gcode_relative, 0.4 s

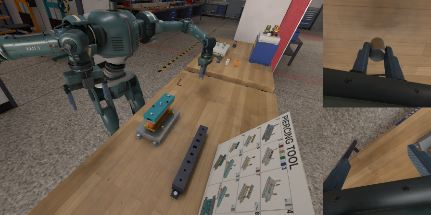R 338 -346 204, 0 1 -100, 17 98 1, 104. L 403 400 99, 0 1 -100, 6 -100 -1, 26. Base. Camera 829 -537 549, -50 62 -61, 75 66 6

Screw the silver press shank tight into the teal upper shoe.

T2 G91 G1 X10.7 Y-92.9 Z21.6 A-0.1 B-0.1 C9.7 S15.9
